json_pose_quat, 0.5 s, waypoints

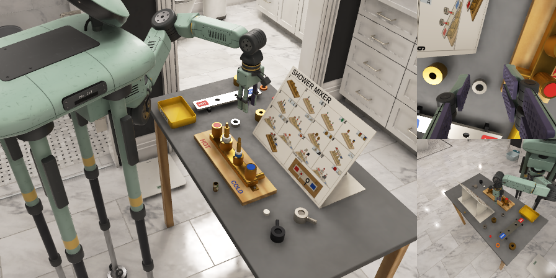R 589 -209 153, 0 0 -100, -100 7 0, 42. Base. Camera -396 -980 1022, 55 54 -64, 70 -71 0
{"arm": {"position": [0.589, -0.209, 0.153], "rotation": [0.002, -0.682, 0.731, -0.001], "gripper": 0.042}, "base": [0.000, 0.000, 0.000]}

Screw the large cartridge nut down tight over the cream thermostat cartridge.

{"arm": {"position": [0.667, -0.130, 0.135], "rotation": [0.002, -0.922, 0.386, 0.000], "gripper": 0.053}}
